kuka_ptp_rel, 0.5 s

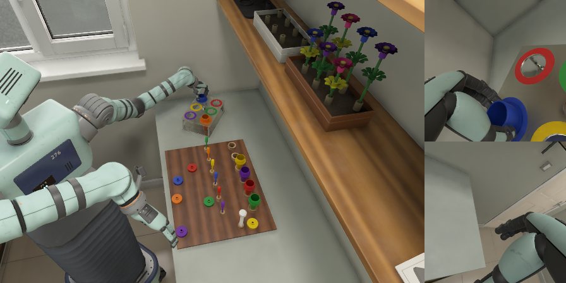R joints 126 34 -99 95 -115 79 -114, 481 38 363, 0 0 -100, 100 0 0, 81, tips 13 -10 103, 18 89 104, 3 90 105. L joints -17 45 70 69 51 -81 31, 58 834 97, -2 1 -100, -22 -98 0, 31, tips 12 -17 104, 17 -60 105, 3 -61 105. Torso joints 339. Base. Camera 782 -175 1096, -37 57 -74, 83 55 1

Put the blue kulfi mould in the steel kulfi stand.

L: PTP_REL {A1 -0.03, A2 0.07, A3 0.04, A4 0.09, A5 0.10, A6 -0.18, A7 0.09}
L: GRIP(37.9)
L: SET_thumb({thumb_x -0.3, thumb_y 12.4, thumb_z 1.6})
L: SET_index({index_x 0.3, index_y -9.6, index_z 1.4})
L: SET_middle({middle_x -0.2, middle_y -7.3, middle_z 1.2})
